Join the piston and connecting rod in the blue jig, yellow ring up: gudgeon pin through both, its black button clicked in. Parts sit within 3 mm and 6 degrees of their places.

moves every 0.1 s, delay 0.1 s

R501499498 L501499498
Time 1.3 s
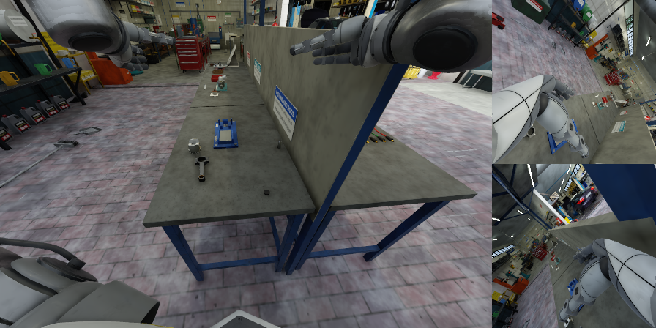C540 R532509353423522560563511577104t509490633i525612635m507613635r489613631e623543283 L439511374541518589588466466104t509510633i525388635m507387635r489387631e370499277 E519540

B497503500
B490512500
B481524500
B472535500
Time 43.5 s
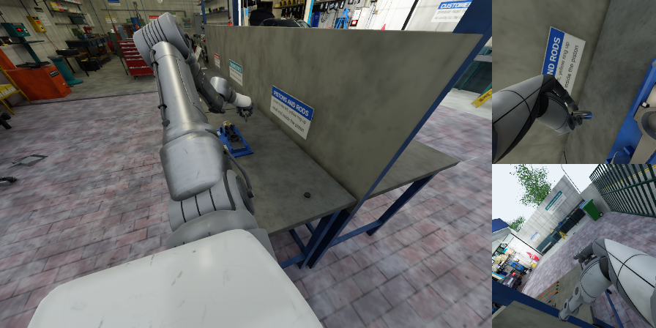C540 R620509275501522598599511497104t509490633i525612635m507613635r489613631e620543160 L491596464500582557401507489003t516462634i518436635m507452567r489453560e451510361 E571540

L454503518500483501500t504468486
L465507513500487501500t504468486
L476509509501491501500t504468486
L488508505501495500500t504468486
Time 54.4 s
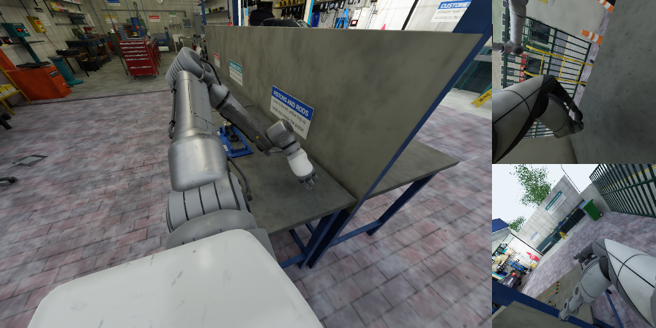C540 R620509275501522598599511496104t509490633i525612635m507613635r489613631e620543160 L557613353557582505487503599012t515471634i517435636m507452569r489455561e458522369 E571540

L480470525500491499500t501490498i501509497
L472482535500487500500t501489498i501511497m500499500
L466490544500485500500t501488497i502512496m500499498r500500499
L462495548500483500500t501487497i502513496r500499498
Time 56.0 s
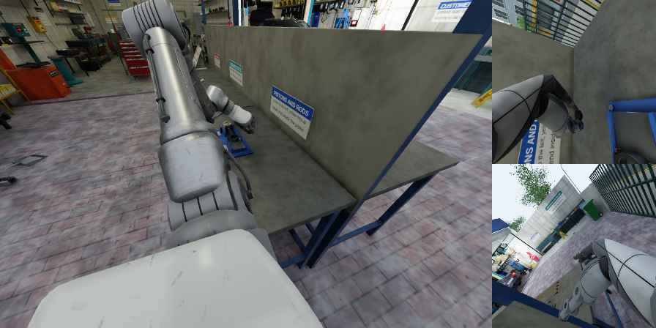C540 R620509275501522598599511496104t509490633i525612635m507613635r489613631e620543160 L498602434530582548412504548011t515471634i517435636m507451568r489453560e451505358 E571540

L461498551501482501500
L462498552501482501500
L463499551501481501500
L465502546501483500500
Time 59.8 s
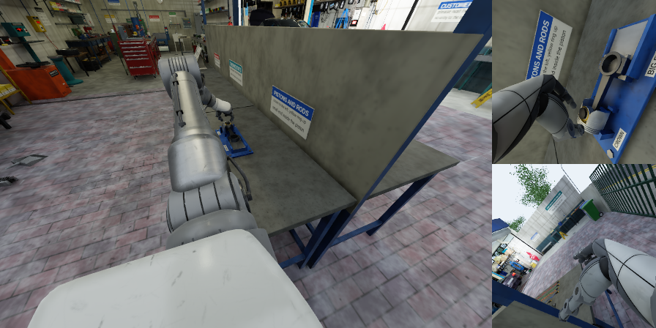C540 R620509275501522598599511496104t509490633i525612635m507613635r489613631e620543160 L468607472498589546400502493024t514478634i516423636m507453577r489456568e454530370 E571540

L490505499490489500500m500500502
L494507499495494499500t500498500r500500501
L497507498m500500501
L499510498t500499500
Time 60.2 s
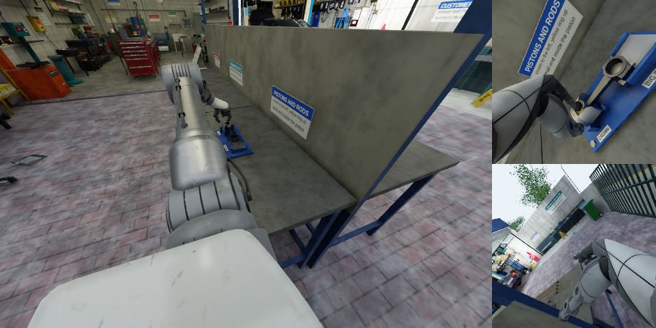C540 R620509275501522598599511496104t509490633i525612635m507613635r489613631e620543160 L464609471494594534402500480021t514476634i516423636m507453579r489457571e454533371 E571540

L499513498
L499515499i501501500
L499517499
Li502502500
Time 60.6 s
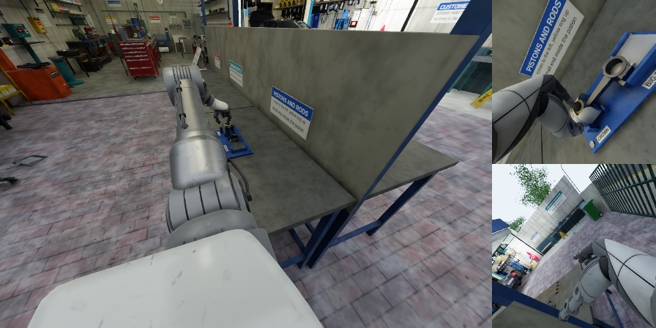C540 R620509275501522598599511496104t509490633i525612635m507613635r489613631e620543161 L465610472495594535402502480020t514475634i515423635m507453580r489457571e454535373 E571540

hold
hold
L498516498
L498517498i502501501
L498519498
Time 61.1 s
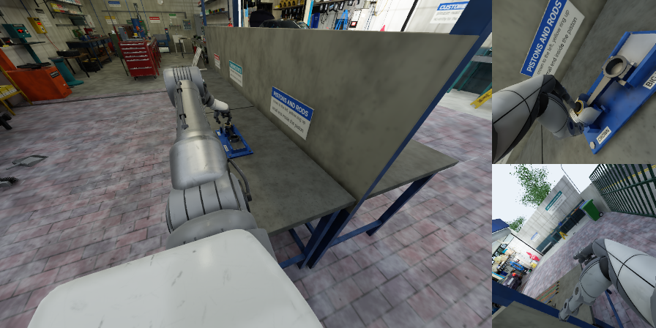C540 R620509275501522598599511497104t509490633i525612635m507613635r489613631e620543161 L465610472495593535402503480020t514475634i515424635m507453580r489457571e454535373 E571540

L498519499
Li502502502
hold
Li503502502
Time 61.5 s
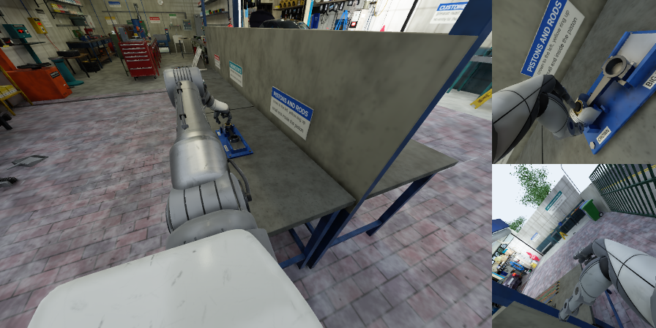C540 R620509275501522598599511497104t509490633i525612635m507613635r489613631e620543162 L465610473496593536402503480020t514475634i515424635m507453580r489457571e454535373 E571540

L498520499i503501501
Lt500501500i503500501
L498517499t499504500i503496501
L498513499t499507500i504492501
L498505499i504491500
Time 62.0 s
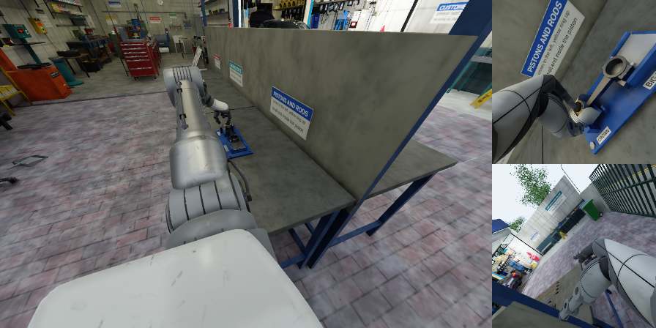C540 R620509275501522598599511497104t509490633i525612635m507613635r489613631e620543162 L465609473496593536402503480021t514476634i515424636m507453580r489457571e454535373 E571540

L499495498i504490500
L501482495i504491500
L502468492i502493500
L502458489i498501500
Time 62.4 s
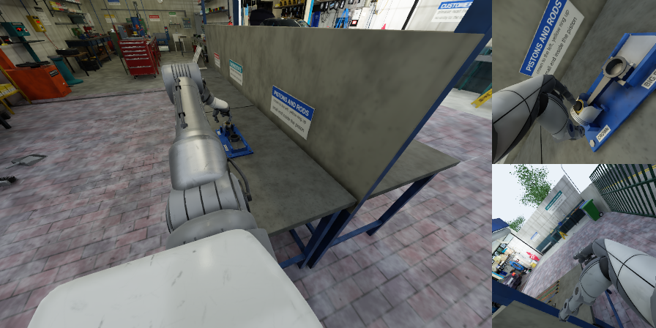C541 R620509275501522597599511496104t509490633i525612635m507613635r489613631e620542159 L465605470494594534402501480033t513482634i520413636m507453580r489457571e454527369 E571540

L501457487i496504500
L501463488
L501471491
L501480494
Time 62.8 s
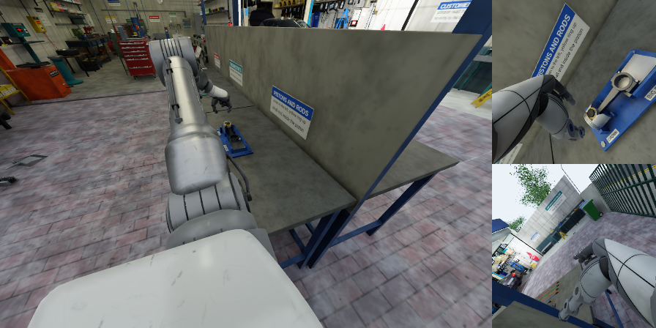C540 R620509275501522598599511496104t509490633i525612635m507613635r489613631e620543160 L465589466493594534402500480031t513482634i516416636m507453580r489457571e453516365 E571540

L500487496
hold
L499497498
hold
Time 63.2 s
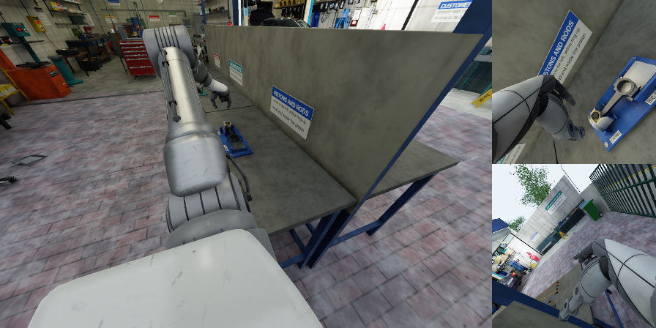C540 R620509275501522598599511496104t509490633i525612635m507613635r489613631e620543160 L465585465493594534402500480031t513482634i516416636m507453580r489457571e453514364 E571540

hold
hold
hold
hold
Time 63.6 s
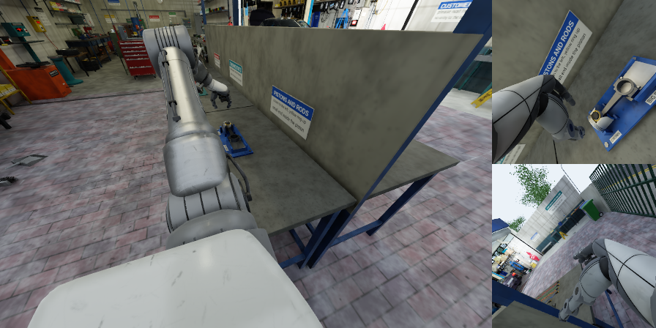C540 R620509275501522598599511496104t509490633i525612635m507613635r489613631e620543160 L465585465493594534402500480031t513482634i516416636m507453580r489457571e453514364 E571540

hold
hold
hold
hold
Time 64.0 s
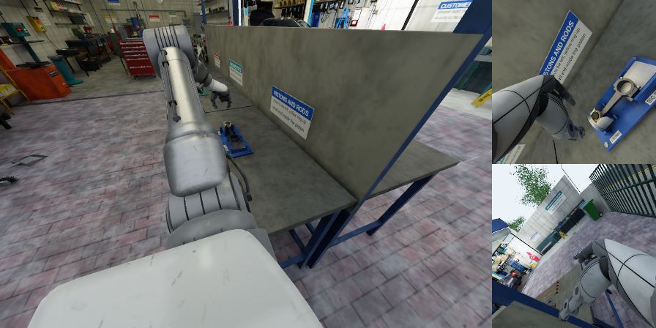C540 R620509275501522598599511496104t509490633i525612635m507613635r489613631e620543160 L465585465493594534402500480031t513482634i516416636m507453580r489457571e453514364 E571540

done
